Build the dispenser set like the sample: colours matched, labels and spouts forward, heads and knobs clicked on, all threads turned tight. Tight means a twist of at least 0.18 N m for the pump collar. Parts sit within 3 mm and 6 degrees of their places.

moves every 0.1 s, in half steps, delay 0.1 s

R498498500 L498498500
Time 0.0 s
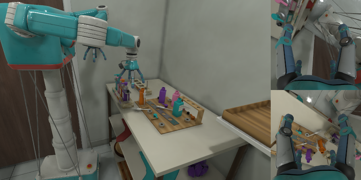C523 R499570447500600500484500599126t500427623i572500623m500572623r428500623e466504383 L433555516500600500517500401126t500573623i573500623m500427623r427500623e436474583

B500500498
B500500493
R498496500 B501500485
B501500477
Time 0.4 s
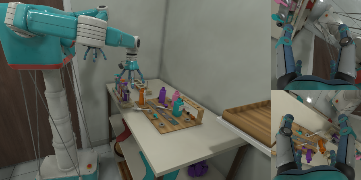C523 R498570445500600500485500599126t500427623i572500623m500572623r428500623e465504382 L434555515500600500515500401126t500573623i573500623m500427623r427500623e438474582

B501499470
B502498465
R498498498 B503496459
L502498498 B503495454
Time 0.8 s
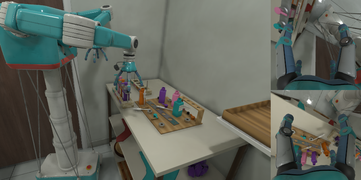C523 R494570433500600500496500600126t500427623i572500623m500572623r428500623e455504373 L438555509500600500504500400126t500573623i573500623m500427623r427500623e450474576

B503494449
B503492445
B503490442
B504487437
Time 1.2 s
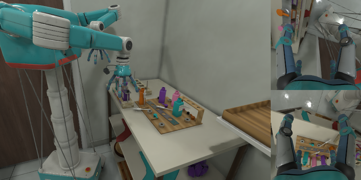C523 R486570414500600500514500599126t500427623i572500623m500572623r428500623e437504363 L444555499500600500487500401126t500573623i573500623m500427623r427500623e468474563

R500498498 B505485432
B506483430
L500498498 B507481431
B507478431
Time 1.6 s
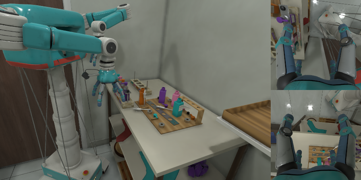C523 R470570391500600500537500593126t500427623i572500623m500572623r428500623e410504353 L450555484500600500463500407126t500573623i573500623m500427623r427500623e488474539

B507476433
B507473437
B507470439
B506467440
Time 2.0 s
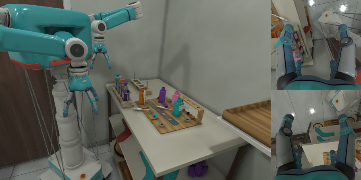C523 R449570370500600500560500580126t500427623i572500623m500572623r428500623e381504349 L453555465500600500441500419126t500573623i573500623m500427623r427500623e504474509

B506464441
B506461443
R499498499 B505459445
B504456447
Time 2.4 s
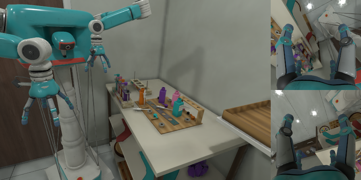C523 R426570356500600500577500564126t500427623i572500623m500572623r428500623e354504352 L453555447500600500423500436126t500573623i573500623m500427623r427500623e513474478

B504454451
B503451455
B502448459
B502446464
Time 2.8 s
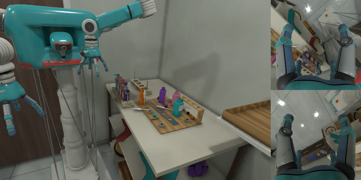C523 R404570349500600500589500547126t500427623i572500623m500572623r428500623e333504359 L449555432500600500412500453126t500573623i573500623m500427623r427500623e514474450

B502444470
B501442475
B499440481
B499438488
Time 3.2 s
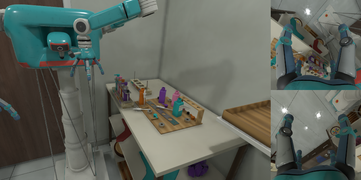C523 R389570345500600500594500534126t500427623i572500623m500572623r428500623e321504366 L445555422500600500406500465126t500573623i573500623m500427623r427500623e512474431

R502496505 B498437490
R499496504 B499436494
B498436487
B499437480
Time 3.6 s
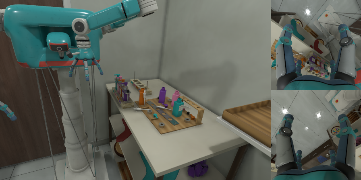C523 R389570346500600500594500533126t500427623i572500623m500572623r428500623e320504366 L445555422499600500406500466126t500573623i573500623m500427623r427500623e512474431

hold
hold
hold
hold
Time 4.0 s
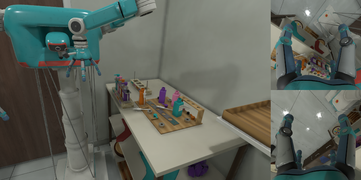C523 R385570346500600500595500530126t500427623i572500623m500572623r428500623e317504369 L444555420500600500405500469126t500573623i573500623m500427623r427500623e511474427

hold
hold
hold
hold
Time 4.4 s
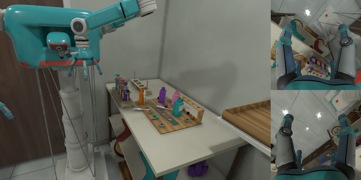C523 R383570347500600500596500529126t500427623i572500623m500572623r428500623e316504370 L443554421500600500405500470126t500573623i573500623m500427623r427500623e510474426

hold
R502498501 B500500500
B501501500
B509500514
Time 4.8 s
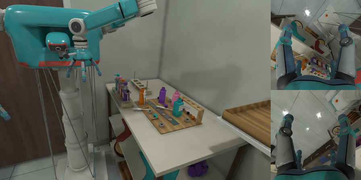C523 R379570348500600500597500526126t500427623i572500623m500572623r428500623e313504373 L442555420499600500404499473126t500573623i573500623m500427623r427500623e509474424

B518500544
R513504487 B522500561
B525499570
B528502577
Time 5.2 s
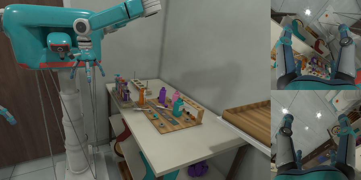C523 R400570338500600500592500540126t500427623i572500623m500572623r428500623e330504354 L452555418499600500408500460126t500573623i573500623m500427623r427500623e517474431

R496494505 B529505574
B529508568
L508500498 B527508562
B524510547
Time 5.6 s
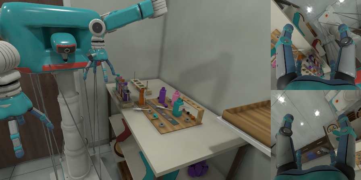C523 R437570331500600500579500561126t500427623i572500623m500572623r428500623e365504329 L467555421499600500421500438126t500573623i573500623m500427623r427500623e527474450

R490496502 B520513520
B514515505
R496498502 L497498500 B507516492
hold
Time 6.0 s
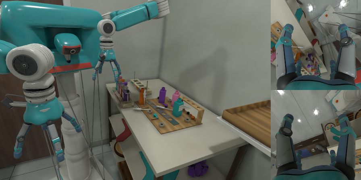C523 R448570327500600501575500566126t500427623i572500623m500572623r428500623e375504322 L472555419499600500425500434126t500573623i573500623m500427623r427500623e530474453

hold
hold
hold
hold
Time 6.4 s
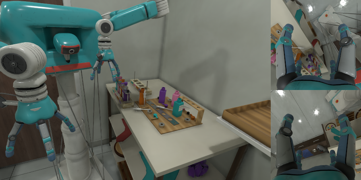C523 R445570328500600500576500565126t500427623i572500623m500572623r428500623e374504323 L471555420500600500424500434126t500573623i573500623m500427623r427500623e530474452

hold
hold
hold
hold
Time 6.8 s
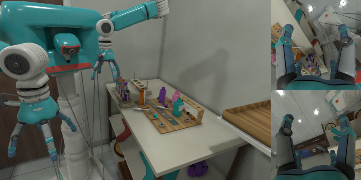C523 R446570328500600500576500566126t500427623i572500623m500572623r428500623e374504322 L470555420500600500425500434126t500573623i573500623m500427623r427500623e530474452

B500500500
R499502501 L499496501
R496506507e499524501 Le499502504
R496518502e494542500 Le499508507
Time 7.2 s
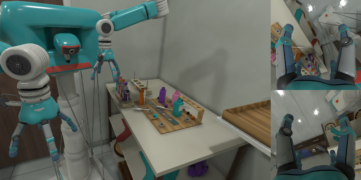C523 R446571329501600500575500566126t500427623i572500623m500572623r428500623e374506323 L470554421500600500425500434126t500573623i573500623m500427623r427500623e529474453

R498530496e494546500 Le499512510
R499528499e496544502 Le499510510
R497524503e499544501 L497496503e497510509
R496522504e499540501 L496498504e499510507
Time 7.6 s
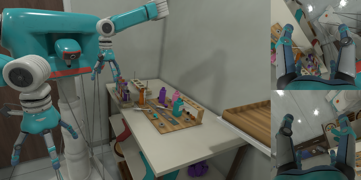C523 R446578328500600500575500566126t500427623i572500623m500572623r428500623e374516323 L470554420499600500425499434126t500573623i573500623m500427623r427500623e529477455

R499516501e499530501 Le499508504
Re499518501 L500498500
hold
hold
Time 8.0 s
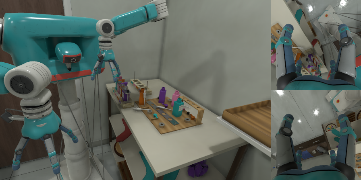C523 R446580328500600500576500566126t500427623i572500623m500572623r428500623e373520323 L471555420499600500425499434126t500573623i573500623m500427623r427500623e529478456

hold
R501498501
E502500
L500498503 E517497
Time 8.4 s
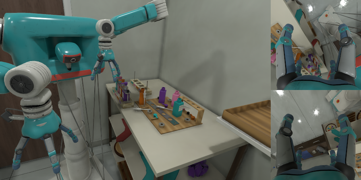C523 R446580328500600500575500566126t500427623i572500623m500572623r428500623e373520323 L471555420499600500425500434126t500573623i573500623m500427623r427500623e529478455

E544492
E578486
L499498501 E608480
E629476
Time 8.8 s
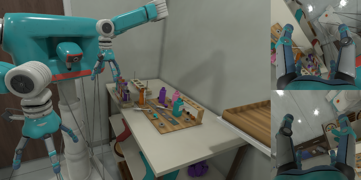C523 R446580328500600500575500566126t500427623i572500623m500572623r428500623e373520323 L471555420499600500425500434126t500573623i573500623m500427623r427500623e529478456

E637475
E631477
E611480
E579486
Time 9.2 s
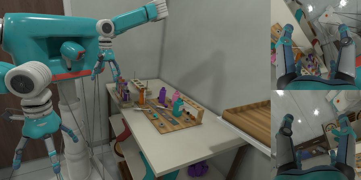C523 R446580328500600500575500566126t500427623i572500623m500572623r428500623e373520323 L471555420499600500425500434126t500573623i573500623m500427623r427500623e529478456

E544492
hold
hold
hold
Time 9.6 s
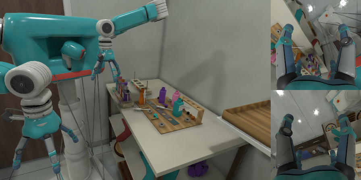C523 R446580328500600500576500566126t500427623i572500623m500572623r428500623e373520323 L471555420499600500425500434126t500573623i573500623m500427623r427500623e529478456

hold
hold
hold
Lt500493500i493500500m500507500r507500500
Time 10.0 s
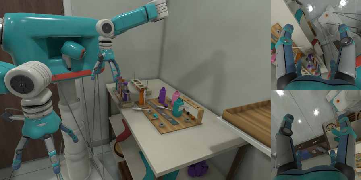C523 R446580328500600500576500566126t500427623i572500623m500572623r428500623e373520323 L471555420499600500425500434126t500573623i573500623m500427623r427500623e529478456

L498498502500502500500t500488500i488500500m500512500r512500500
Lt500488500i488500500m500512500r512500500
Lt500491500i489500500m500511500r511500500
Lt500494500i489500500m500511500r511500500
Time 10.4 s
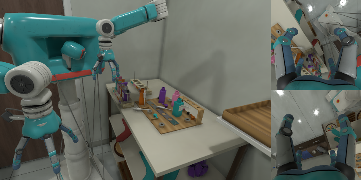C523 R446580328500600500576500566126t500427623i572500623m500572623r428500623e373520323 L470555420499600500424500435106t500560623i560500623m500440623r440500623e529478456

Lt500495500i489500500m500511500r511500500
Lt500495500i489500500m500511500r511500500
Lt500494500i489500500m500511500r511500500
L500496502t500493500i489500500m500511500r511500500
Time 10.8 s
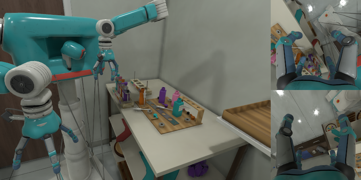C523 R446580328500600500576500566126t500427623i572500623m500572623r428500623e373520323 L470555420499600500424500435088t500554624i548500623m500452623r452500623e529478455

Lt500492500i488500500m500512500r512500500
L497496504t500491500i488500500m500512500r512500500
Lt500491500i488500500m500512500r512500500
Lt500490500i487500500m500513500r513500500
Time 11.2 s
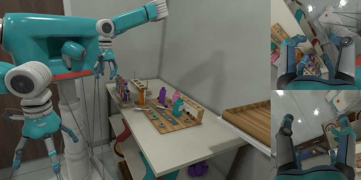C523 R446580328500600500576500566126t500427623i572500623m500572623r428500623e373520323 L470554420499600500424500435064t500543624i535500624m500465624r465500624e529478456

Lt500488500i487500500m500513500r513500500
Lt500487500i494500500m500506500r506500500
Lt500487499i494500499m500506499r506500499
Lt500494500i496500499m500504499r504500499
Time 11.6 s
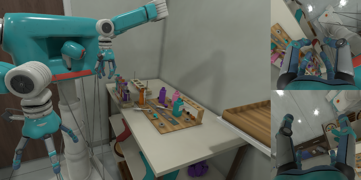C523 R446580328500600500576500566126t500427623i572500623m500572623r428500623e373520323 L470554420499600500424500435040t500529624i524500624m500476624r476500624e529478456

L498498500500498502500t500489496i480500492m500520492r520500492
L496500499499498504500t500496500i499500500m500501500r501500500e506514501
L494500499499496506500t500489496i487500494m500513494r513500494e510524502
L492500499497496506500t500501502i508500503m500492503r492500503e513528504
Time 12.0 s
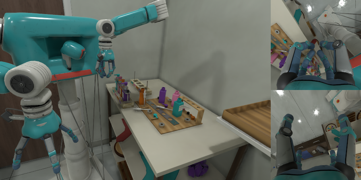C523 R446580328500600500576500566126t500427623i572500623m500572623r428500623e373520323 L470555420497600500426497433022t500521622i515500621m500485621r485500621e530480456

L492502497497494508500t500501501e513534506
L492502497496492509500e515540509
L492502497496490511500e514544511
L493504495496490513500e518552515
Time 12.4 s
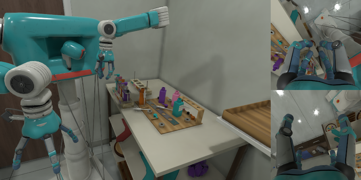C523 R446580328500600500576500566126t500427623i572500623m500572623r428500623e373520323 L468556419490599497430490429028t500521623i520500623m500480623r480500623e534488458

L495504495496488513500e517562517
L497502493496484513500e515562519
L499504494495482515500e515562527
L505506495497478518500e512570535
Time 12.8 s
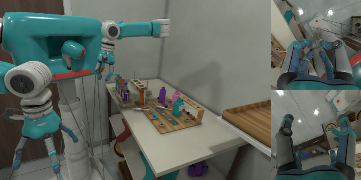C523 R446580328500600500575500566126t500427623i572500623m500572623r428500623e373520323 L467557417479598492440481422029t500522623i521500623m500479623r479500623e537502463

L509504496497476516500e513574539
L515506495495474515500e508574544
L521510498497470516500e503578549
L527510499497468514500e502570555
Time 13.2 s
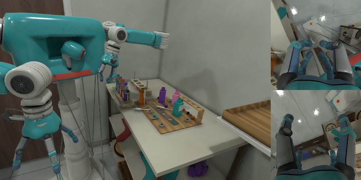C523 R446580328500600500576500566126t500427623i572500623m500572623r428500623e373520323 L470559416470594484460473412029t500522623i521500623m500479623r479500623e539518472

L532514504497466514500e494568558
L537516507500464512500e492572566
L544520514502462511500e485568569
L549524519504460511500e480562574
